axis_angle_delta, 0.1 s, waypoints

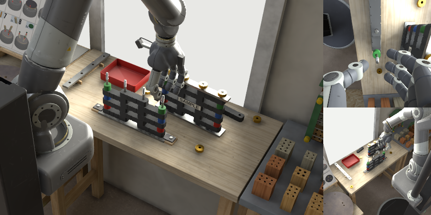R 496 -77 1041, 3 0 -100, 100 -2 3, 35, tips 0 -31 176, 30 28 178, 0 28 178, -30 28 178. Base. Camera -554 -716 1975, 66 40 -63, 56 -83 6

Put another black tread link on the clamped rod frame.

position: 1.6 0.7 2.0; rotation: 0.00 -0.01 1.00 6.3; gripper: 7.0; thumb: 0.0 -2.0 0.0; index: 0.0 2.1 0.0; middle: 0.0 2.1 0.0; ring: 0.0 2.1 0.0
base: 0.0 0.0 0.0
